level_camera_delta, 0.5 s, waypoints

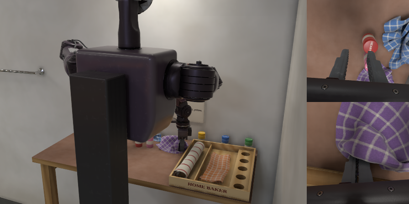R 146 657 1392, 0 100 0, 7 0 100, 2. L -106 511 1429, 0 100 0, 34 0 94, 30. Base. Camera 672, 0 28 96, 100 0 0

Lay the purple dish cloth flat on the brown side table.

R489447481499523500501 L500500500 B500500500
